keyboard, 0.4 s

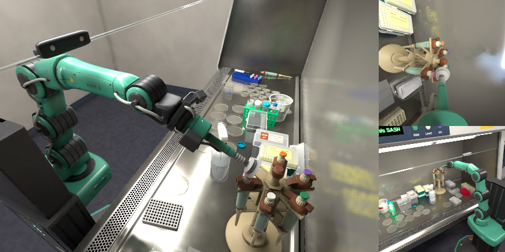R 128 326 262, 81 48 -35, 44 -88 -19, 40. Camera 660, -2 62 79, 100 3 0

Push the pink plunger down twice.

> d8 f24 s4
